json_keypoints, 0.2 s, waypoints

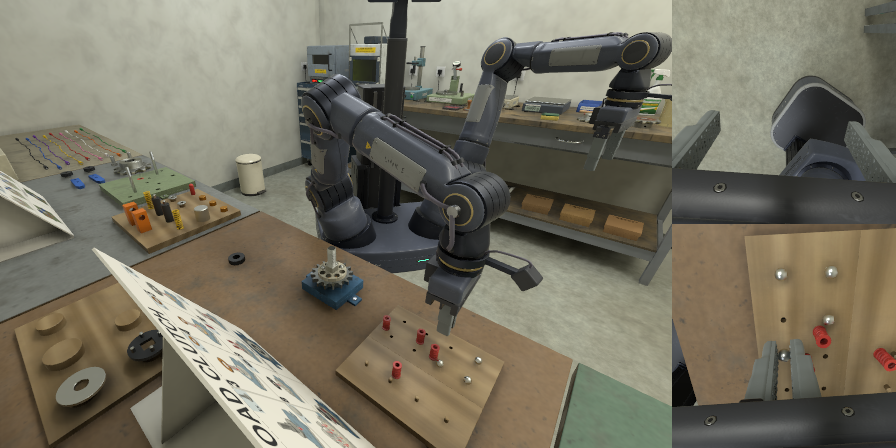R 550 -70 60, 0 0 -100, 68 -73 0, 10. L 272 421 221, 0 0 -100, 48 -88 0, 110. Base. Camera 893 -303 464, -86 13 -49, 15 99 -1
{"right": {"points": [549.4, -70.0, 179.6, 539.4, -58.9, 59.6, 560.0, -81.2, 59.6]}, "left": {"points": [272.0, 420.5, 340.8, 303.5, 363.7, 220.8, 241.0, 477.7, 220.9]}, "base": [0.0, 0.0, 0.000]}

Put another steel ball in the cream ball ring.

{"right": {"points": [512.8, -100.3, 193.0, 503.8, -90.4, 73.0, 522.2, -110.7, 73.1]}, "left": {"points": [271.4, 419.7, 341.2, 303.0, 363.1, 221.1, 240.5, 477.1, 221.3]}}
